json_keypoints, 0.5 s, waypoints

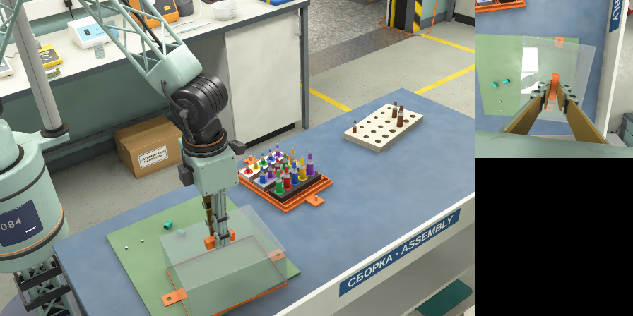R 720 365 145, 0 0 -100, 99 -14 0, 17. Base. Camera 1497 -10 930, -72 41 -56, 55 83 -9
{"arm": {"points": [720.0, 364.3, 265.0, 701.2, 367.3, 145.1, 738.3, 361.9, 145.0]}, "base": [0.0, 0.0, 0.000]}

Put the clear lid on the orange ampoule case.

{"arm": {"points": [709.6, 379.9, 334.6, 694.8, 380.8, 214.6, 724.7, 378.9, 214.7]}, "base": [0.0, 0.2, 0.000]}
